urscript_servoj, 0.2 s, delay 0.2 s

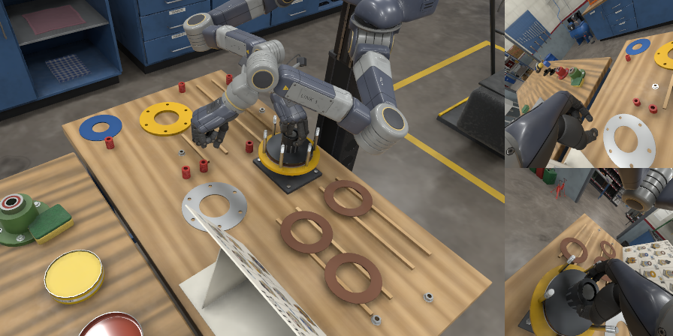R joints -4 73 -82 95 71 -62 3, 301 194 137, 1 0 -100, -6 100 0, 45, tips 15 17 124, 24 77 125, 6 76 126, -10 43 56, -22 42 51. L joints 49 80 -65 87 75 -77 4, 573 214 238, 0 0 -100, -88 48 0, 6, tips 15 -32 124, 16 -61 125, 6 -44 74, -10 -40 66, -19 -34 60. Torso joints 621. Base. Camera 917 895 896, -41 -59 -70, -84 54 4
servoj([-0.0631, 1.2817, -1.4331, 1.6582, 1.2473, -1.0841, 0.0526]) # right
rq_move(136) # right
set_thumb([0.015, 0.017, 0.124]) # right
set_index([0.024, 0.077, 0.125]) # right
set_middle([0.006, 0.076, 0.126]) # right
set_ring([-0.010, 0.043, 0.056]) # right
set_little([-0.022, 0.042, 0.051]) # right
servoj([0.8612, 1.3948, -1.1340, 1.5241, 1.3053, -1.3408, 0.0731]) # left
rq_move(240) # left
set_thumb([0.015, -0.032, 0.124]) # left
set_index([0.016, -0.061, 0.125]) # left
set_middle([0.006, -0.044, 0.074]) # left
set_ring([-0.010, -0.040, 0.066]) # left
set_little([-0.019, -0.034, 0.060]) # left
set_torso([0.621])
set_base([0.000, 0.000, 0.0000])

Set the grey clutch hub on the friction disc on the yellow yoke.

servoj([-0.0596, 1.2722, -1.4374, 1.6594, 1.2391, -1.0793, 0.0504]) # right
rq_move(175) # right
set_thumb([0.018, 0.058, 0.110]) # right
set_index([0.022, 0.055, 0.120]) # right
set_middle([0.006, 0.054, 0.118]) # right
set_ring([-0.011, 0.043, 0.056]) # right
set_little([-0.021, 0.041, 0.051]) # right
servoj([0.8619, 1.3939, -1.1348, 1.5261, 1.3042, -1.3403, 0.0742]) # left
rq_move(242) # left
